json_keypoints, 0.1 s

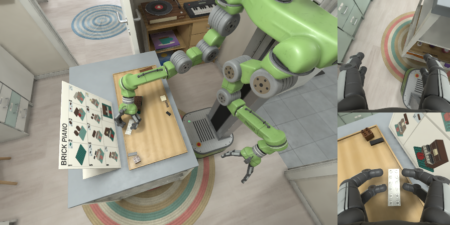R 663 58 46, 29 57 -77, 89 -45 0, 35, tips 18 -28 131, 18 23 128, -18 27 131, -18 -23 128. L 167 421 -10, 52 16 -84, 27 -96 -2, 126, tips 18 74 147, 18 -74 147, -18 -74 147, -18 74 147. Base. Camera 547 442 835, -15 -46 -88, -96 29 1
{"right": {"points": [627.7, -10.5, 138.4, 637.9, 70.5, 46.2, 687.2, 45.7, 46.4], "thumb": [18.4, -27.9, 130.5], "index": [18.4, 23.3, 128.3], "middle": [-18.4, 26.6, 131.2], "ring": [-18.4, -23.4, 128.3]}, "left": {"points": [104.6, 401.7, 90.6, 187.5, 351.0, -10.8, 147.4, 491.5, -8.6], "thumb": [18.4, 74.0, 146.6], "index": [18.4, -74.1, 146.5], "middle": [-18.4, -74.1, 146.5], "ring": [-18.4, 74.1, 146.5]}, "base": [0.0, 0.0, 0.000]}

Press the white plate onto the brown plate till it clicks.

{"right": {"points": [627.8, -10.4, 137.8, 634.2, 72.5, 45.6, 691.3, 43.8, 45.8], "thumb": [18.4, -30.2, 130.2], "index": [18.4, 29.7, 130.2], "middle": [-18.4, 29.5, 130.4], "ring": [-18.4, -29.8, 130.2]}, "left": {"points": [104.9, 401.7, 90.2, 187.9, 351.1, -11.3, 147.8, 491.6, -8.8]}}
